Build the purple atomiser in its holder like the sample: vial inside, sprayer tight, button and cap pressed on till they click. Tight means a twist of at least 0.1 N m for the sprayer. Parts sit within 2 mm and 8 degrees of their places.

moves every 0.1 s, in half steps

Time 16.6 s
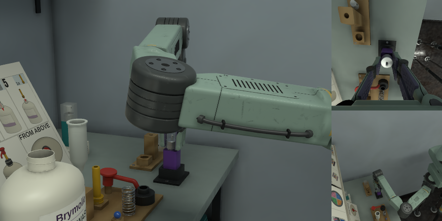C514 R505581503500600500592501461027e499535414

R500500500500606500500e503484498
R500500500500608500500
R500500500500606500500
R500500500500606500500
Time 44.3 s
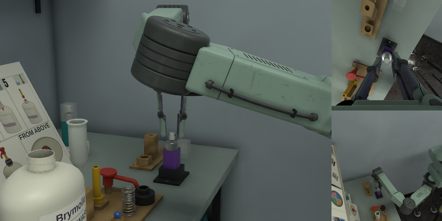C514 R505574503500600500600500504026e503520413

hold
R500498500
R501488504
R502478512500502500520
R510478541500508500500
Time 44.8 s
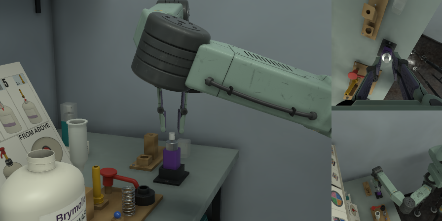C514 R505571505500600500600500503030e503519414

R517486573500516500500
R522494598498522501500
R525500608500524500500
R525504605500526500500
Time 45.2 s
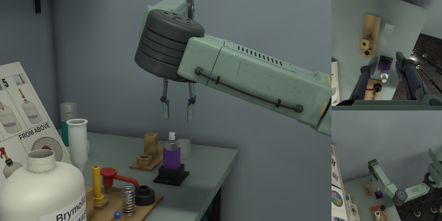C514 R510570526501600499599499486046e503518434

R522512598501526502500
R516530574501526502500
R513548551503526500500
R506550526503520500500
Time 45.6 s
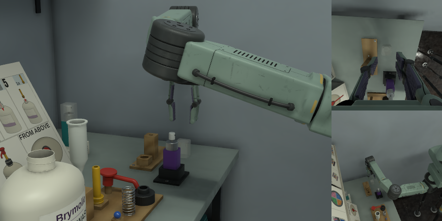C514 R513577541500600500595500468046e505523451

R502538512501514502500
R501522502
hold
hold
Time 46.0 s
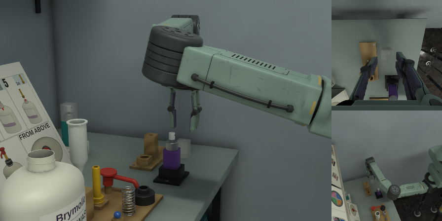C514 R513581542500600500593500464046e504525452

R498498501502500499500
hold
hold
R500512500
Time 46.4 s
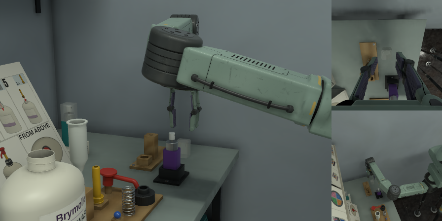C514 R513581542500600500593500464046e504526452

R500524500
R500538500
R500546500
R500546500
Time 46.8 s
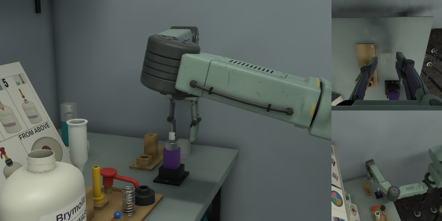C514 R513590542500600500593500464046e503529452

R500540500
R500528500
R499520498
R499510498
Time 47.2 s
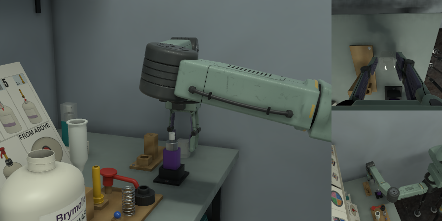C514 R513595542500600500593500464046e503532452

hold
hold
R501500502500498500479
hold
R500500500
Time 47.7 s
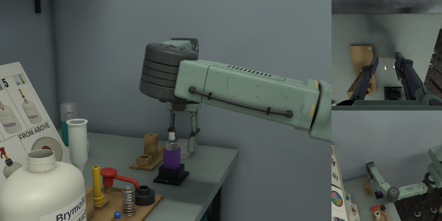C514 R513595542500600500593500465038e502532452

hold
hold
hold
hold
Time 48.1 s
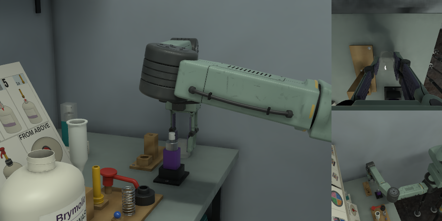C514 R513595542500600500593500464033e502532452

hold
hold
hold
R500480500
R500456500
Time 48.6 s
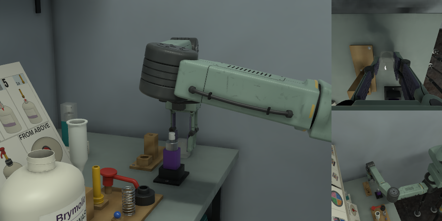C514 R513594542500600500593500464033e503532452

R500424500
R500402497
R497396487
R493406475498502501500
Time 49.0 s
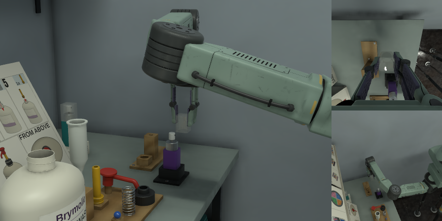C514 R513575541500600501593500465033e505522451

R488430453
R485456430
R479482409
R476498396499502498500
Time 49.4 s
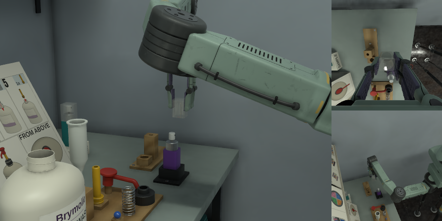C514 R510564526499600500593501464033e504517437

R475506395
R477506401499502498500
R483504424
R490504452
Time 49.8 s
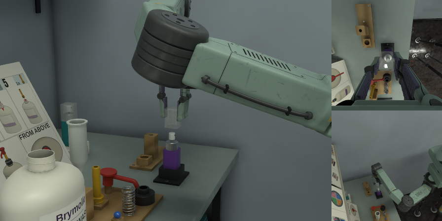C514 R505565506500600501593501462033e503518417

R495504478
R498502494
hold
hold
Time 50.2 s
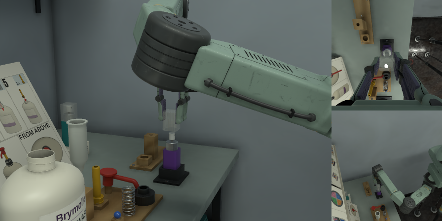C514 R505565503500600500593500462033e503519414

R501514502
R501528502
R500534500
R500530500
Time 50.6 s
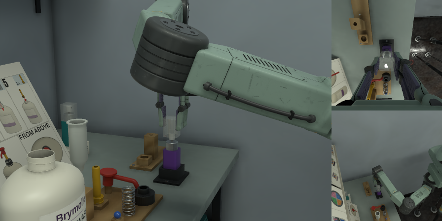C514 R505570504500600500593500462033e502521414

R500524500e494518499
R500516500
R500514500
R500516500
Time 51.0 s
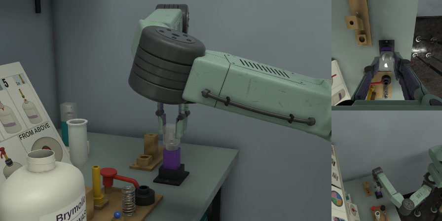C514 R505574504500600500593500462033e501524414

R500516500
R500516500
R500514500
R500512500
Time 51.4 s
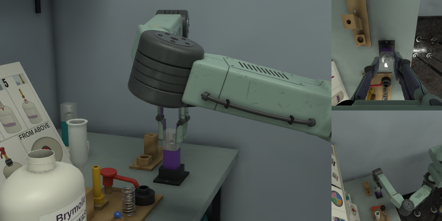C514 R505577504500600500593500462033e501525414

R500516500
R500518500
hold
R500516500
R500510500
R500502500
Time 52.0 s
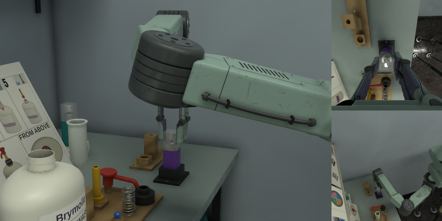C514 R505577504500600500593500462033e501525414

R500496500
R500492500
R500492500
hold
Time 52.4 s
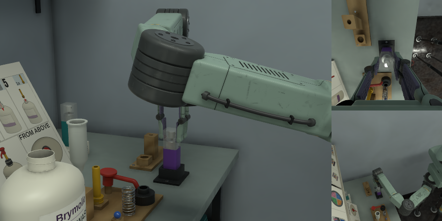C514 R505576504500600500593500462033e501524414

hold
R500504500
R500508500
hold
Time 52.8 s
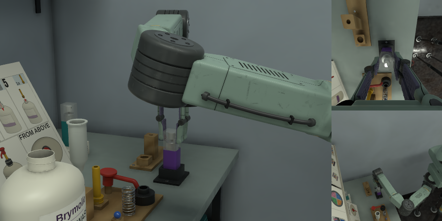C514 R505577504500600500593500462033e501525414

R500502500500500500513
hold
hold
hold
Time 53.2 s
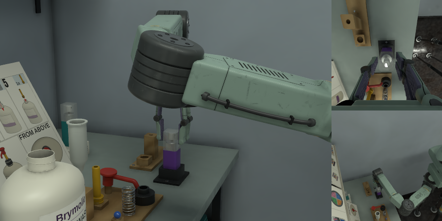C514 R505577504500600500593500462047e501525414

R500496500500500500535
R500480500
R500456500
R500426500
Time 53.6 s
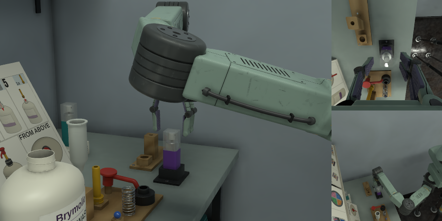C514 R505570503500600500593500462069e502523414

R500410500
R500422500
R500448500
R500478500
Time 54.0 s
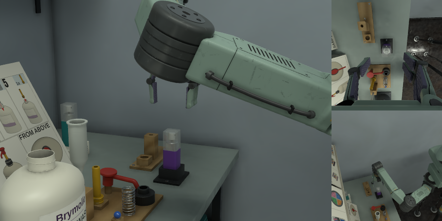C514 R505556503500600500593500462080e504515415

R498494501
hold
hold
hold
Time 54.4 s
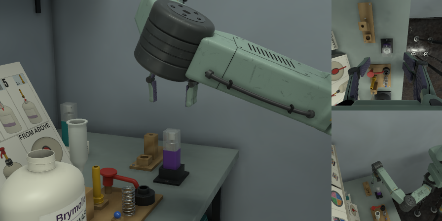C514 R505556504500600500593500462080e504515416

hold
hold
hold
hold
